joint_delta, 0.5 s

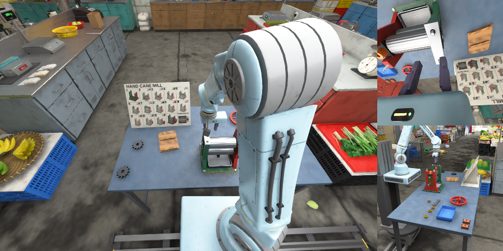R joints -41 16 -30 124 -1 50 -14, 429 104 281, 0 0 -100, -7 100 0, 38. Torso joints 595. Base. Head 0 49. Camera 18 185 779, 65 0 -76, 0 -100 0

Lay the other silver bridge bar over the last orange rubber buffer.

R685517502446484544126500 B500500500
